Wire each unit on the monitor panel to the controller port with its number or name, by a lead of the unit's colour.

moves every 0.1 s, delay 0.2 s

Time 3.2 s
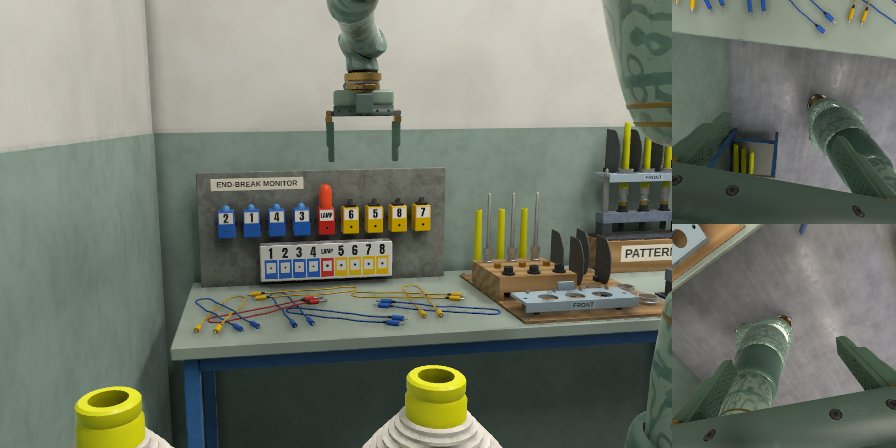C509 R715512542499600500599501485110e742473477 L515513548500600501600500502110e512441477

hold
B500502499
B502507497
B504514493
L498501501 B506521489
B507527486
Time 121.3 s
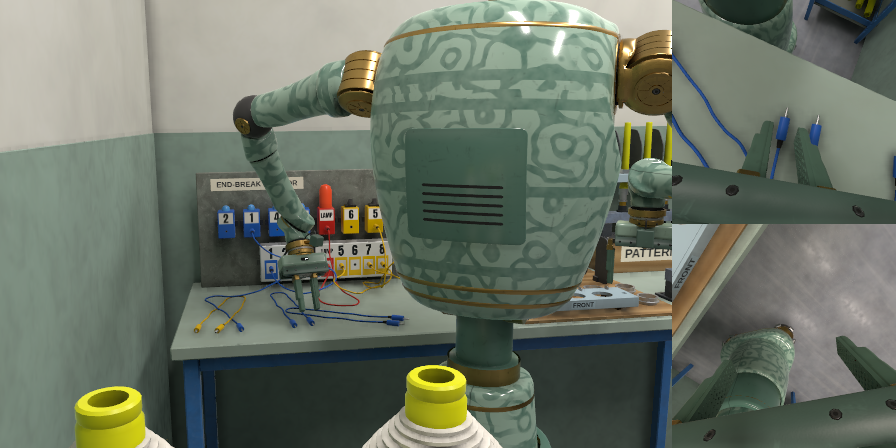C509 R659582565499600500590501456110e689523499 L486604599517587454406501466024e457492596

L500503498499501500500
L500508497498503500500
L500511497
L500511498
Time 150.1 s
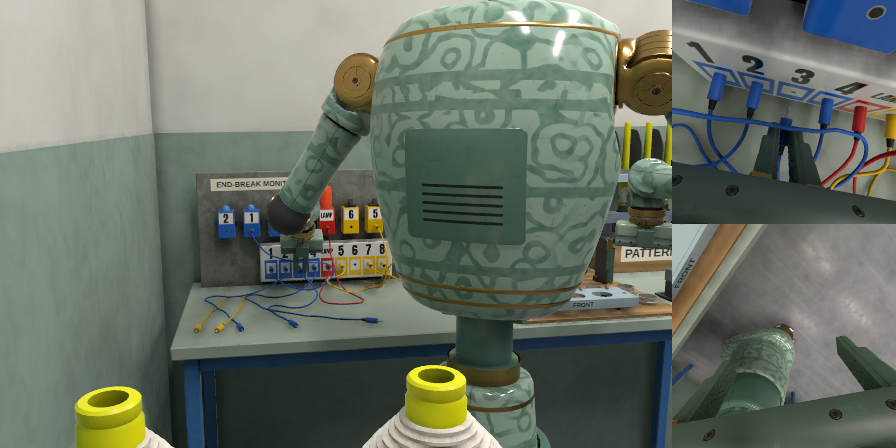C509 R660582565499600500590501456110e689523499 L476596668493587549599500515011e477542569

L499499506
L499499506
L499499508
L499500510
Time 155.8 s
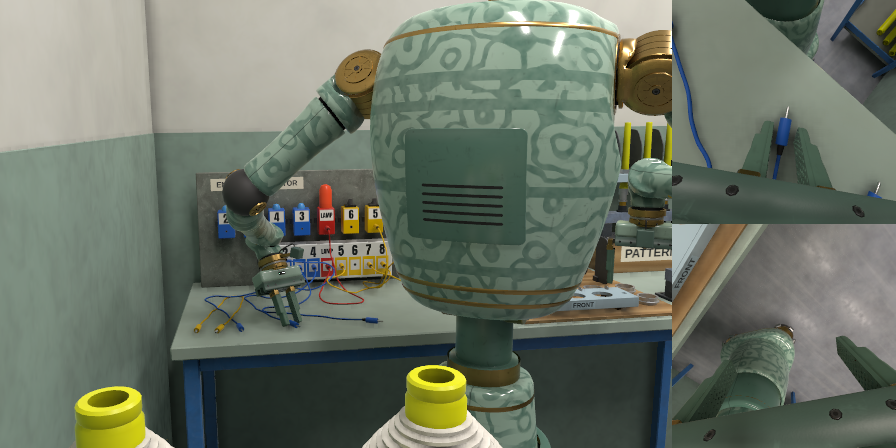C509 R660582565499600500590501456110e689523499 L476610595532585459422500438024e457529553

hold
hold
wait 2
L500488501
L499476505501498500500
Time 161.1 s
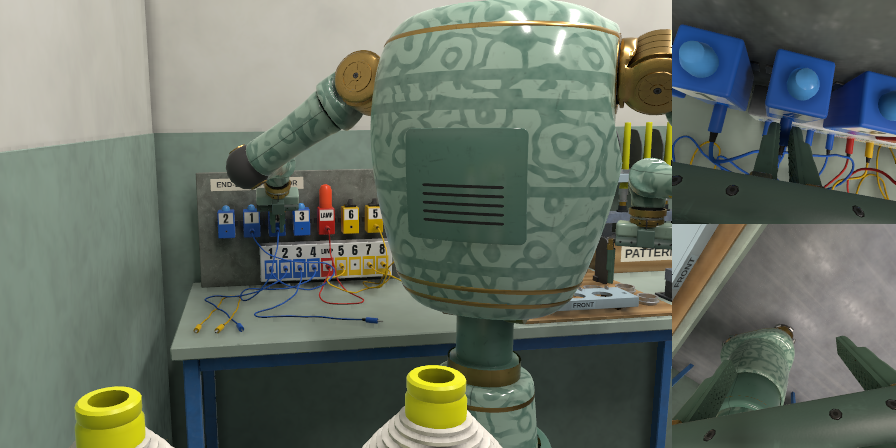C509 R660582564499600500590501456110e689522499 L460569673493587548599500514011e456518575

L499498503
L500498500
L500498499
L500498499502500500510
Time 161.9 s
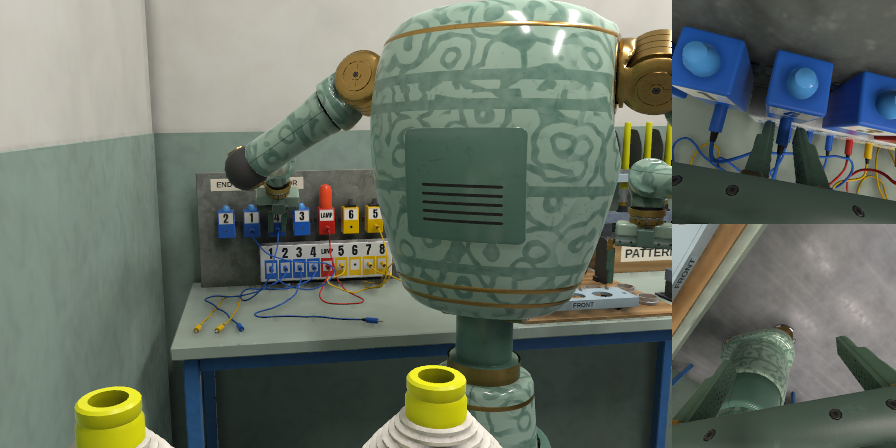C509 R660582565499600500590501456110e689522499 L460568673493586551599500514021e455519574

L504496489
L507493477500501500500
L515493463499506500500
L523496453499513500500
L530501450500522501500
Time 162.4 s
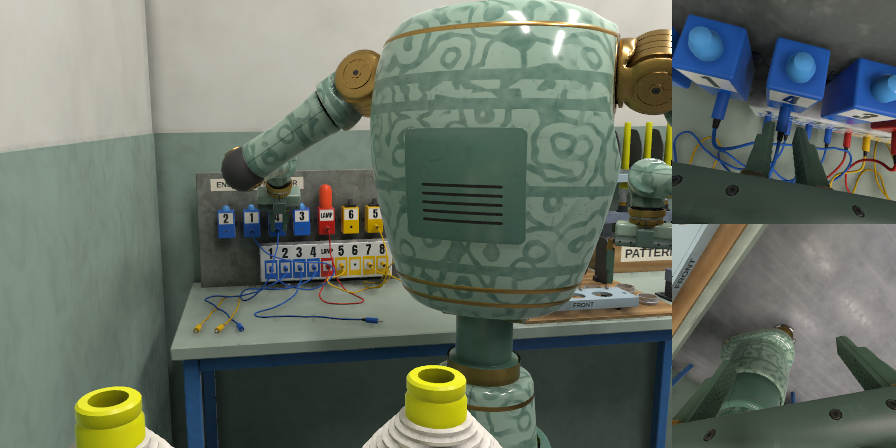C509 R660582565499600500590501456110e689522499 L462567668493586551599500514021e453519569

L534506451500531501500
L536511454499537500500e497499463
L536514457499539500500e498497472
L536515460500541500500e497495480
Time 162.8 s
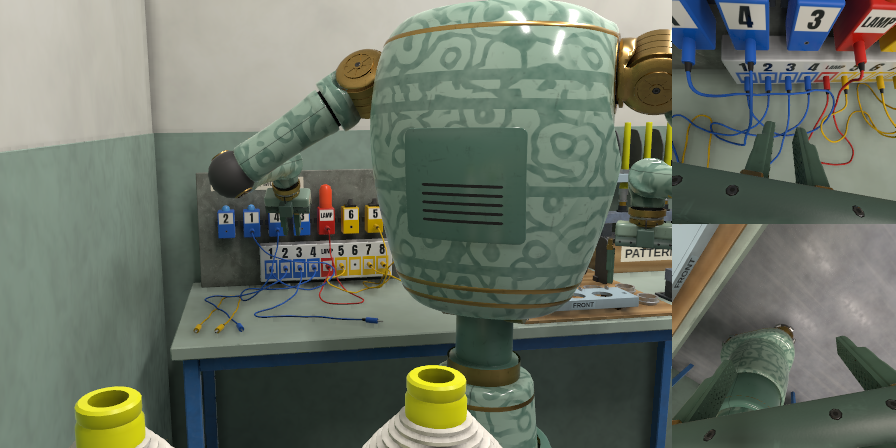C509 R660582565499600500590501456110e689522499 L472567651504586551599501489021e451520551

L536516461500541500500e497494489
L535518462499541500500e497495497
L534520464499541500503e498497504
L534522464499541500500e499499510
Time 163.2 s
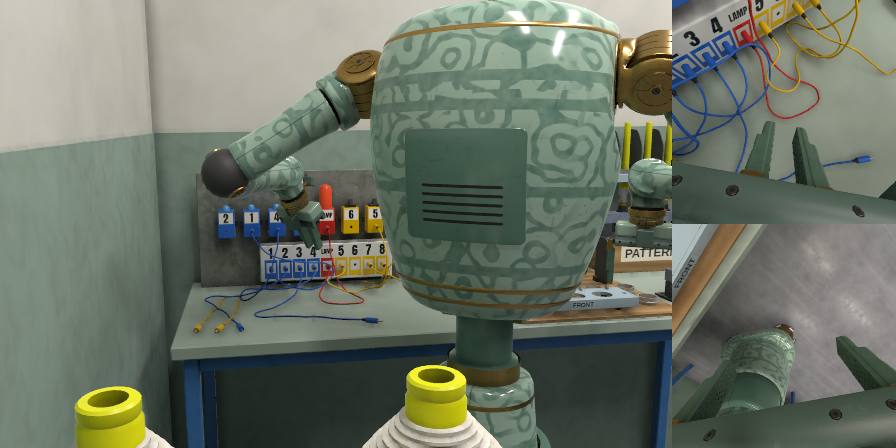C509 R659582565499600500590501456110e689523499 L488572633530586540577502437021e450518541

L533523465499541500500e500502515
L533526465499540500500
L534530465499539500500
L531535468500534500500
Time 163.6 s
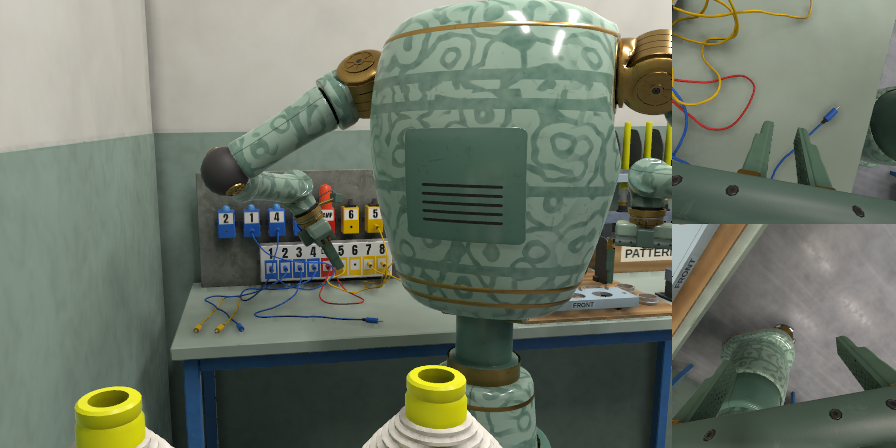C509 R659582565499600500590501456110e689522499 L504583616548587512521502402024e449518545

L527538472500526500500e518525511
L518533481500514500500
L510524491
L503513497
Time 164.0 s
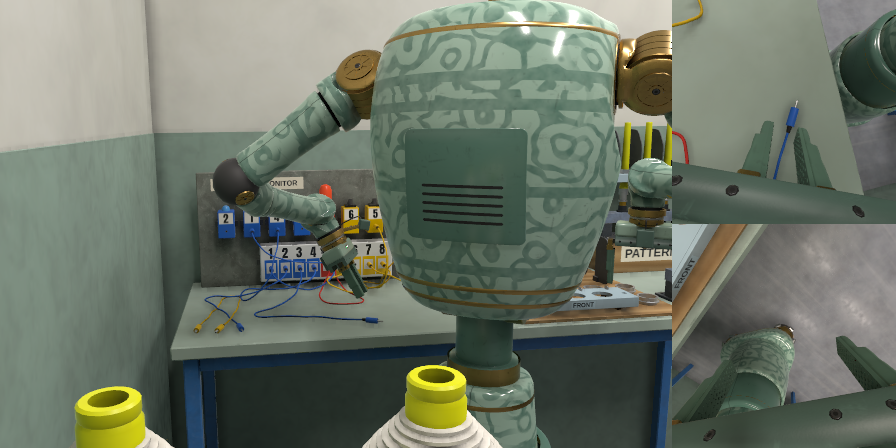C509 R660582565499600500590501456110e689523499 L518598603547587488472502404024e454525552

hold
hold
hold
hold
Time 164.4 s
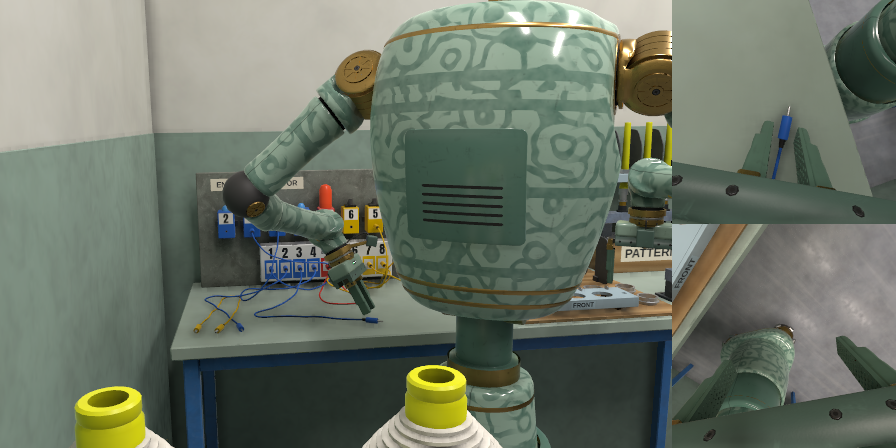C509 R660582565499600500590501456110e689523499 L521604600547587486468502405024e458529552

hold
L499499501
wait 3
L501503498498502498500
L503507497496503497500
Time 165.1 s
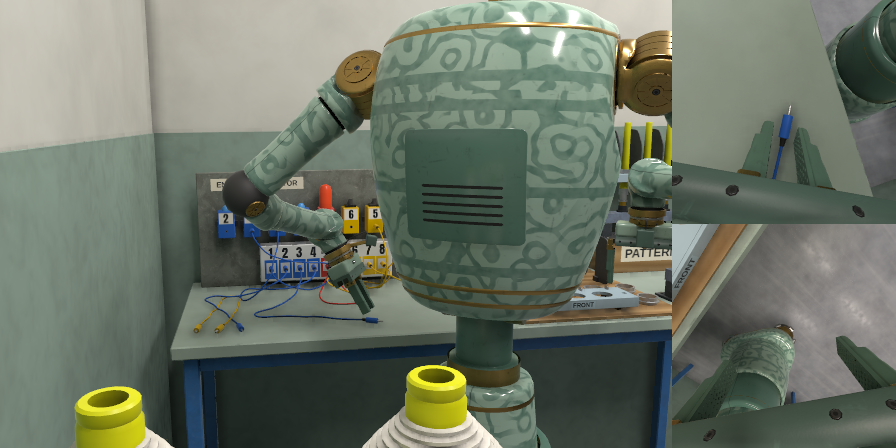C509 R660582565499600500590501456110e689523499 L520604601547587486468502405024e458529552

L503511497
L503511497
L502509497
L500506499
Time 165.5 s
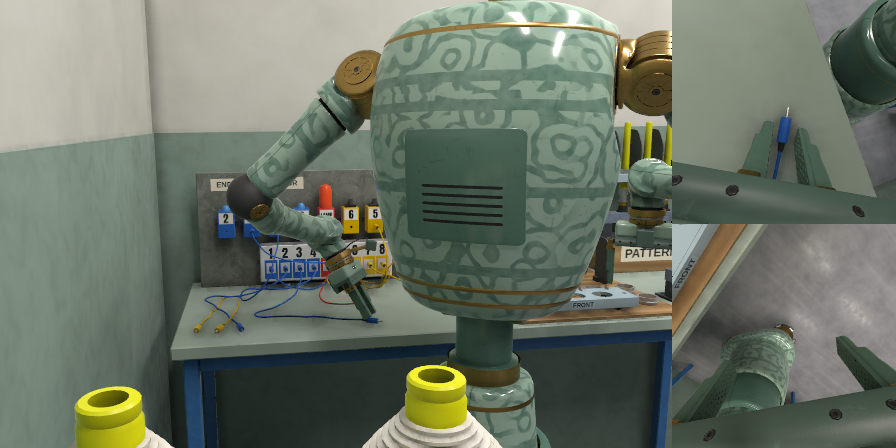C509 R660582565499600500590501456110e689523499 L521608600549585482465500406024e459531553

hold
L500500500
L500500500500500500476
hold
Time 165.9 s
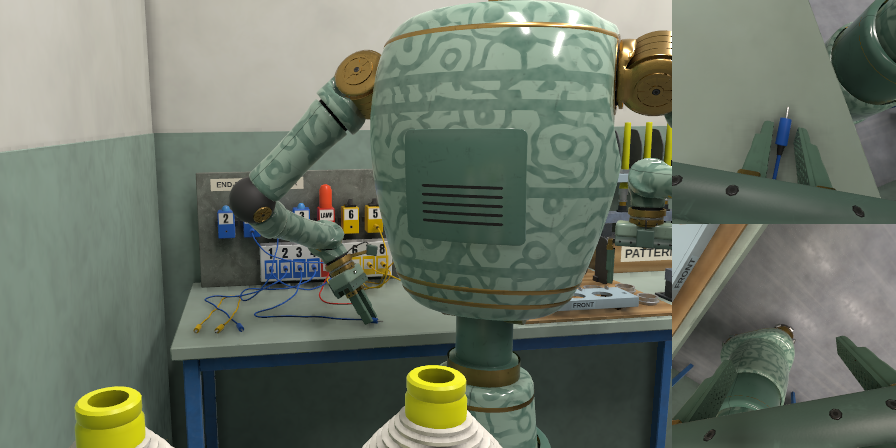C509 R660582565499600500590501456110e689523499 L522610599549585482466500406024e461533553

hold
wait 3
L499488502
L496475506500498500500
L488464515500489500500e483479499
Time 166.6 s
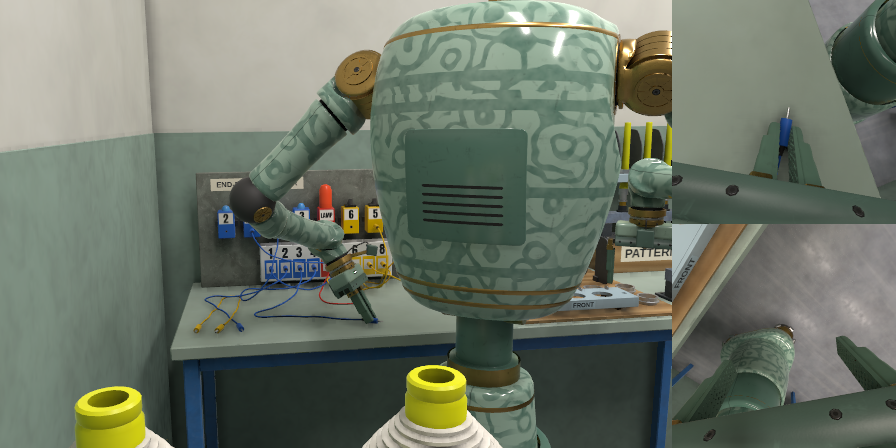C509 R660582565499600500590501456110e689523499 L522610599549585482466500406011e461533553

L482459524500478500500e482477492
L479462529500469500500e484479487
L479469532500464500500e489486483
L478474533500461500500e495493482
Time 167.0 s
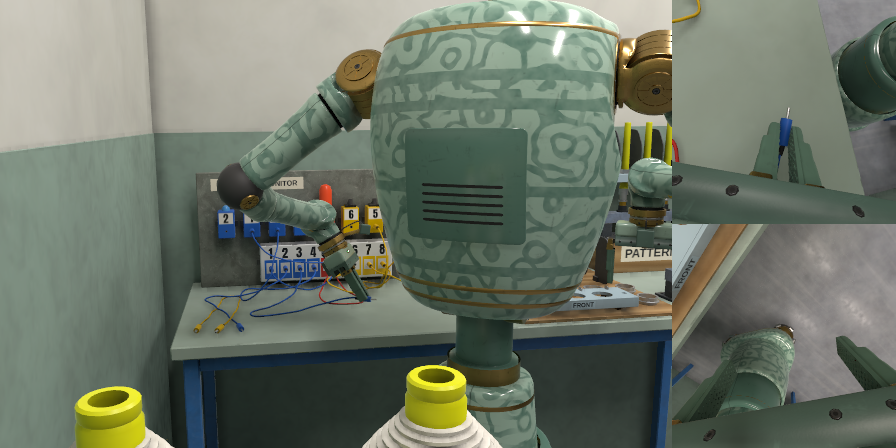C509 R660582565499600500590501456110e689522499 L517596605551586490482500402011e454524552

L478478533500460500500e499498483
L478480532500461501500e502502487
L477482533500461501500
L477484533500461501500
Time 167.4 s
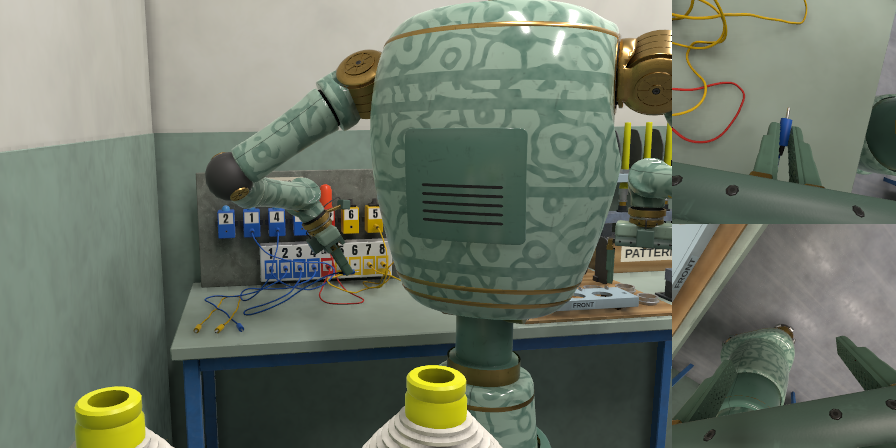C509 R660582565499600500590501456110e689522499 L507584619548586518536499407011e451520545

L477484534501461501500
L477485535500461501500e510515510
L476485537500462501500e512516519
L474486542500462501500
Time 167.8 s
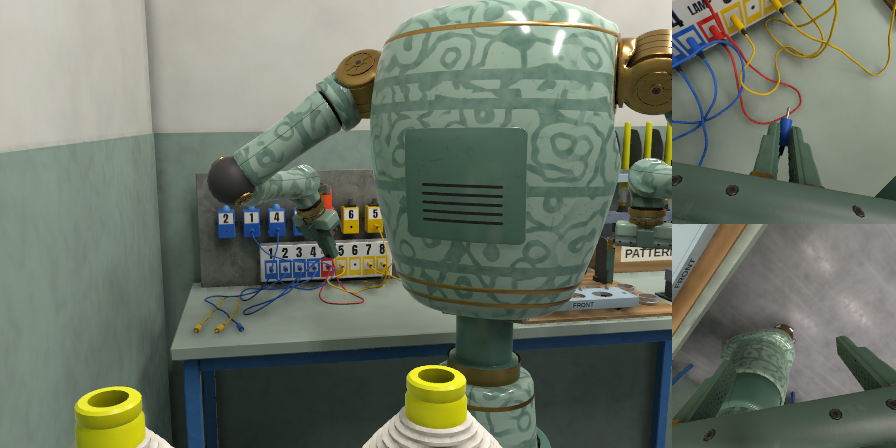C509 R660582565499600500590501456110e689522499 L497577633530586541581500442011e453523544

L473487546500463501500
L475490550500470500500
L477492550500478500500
L484496539500489501500
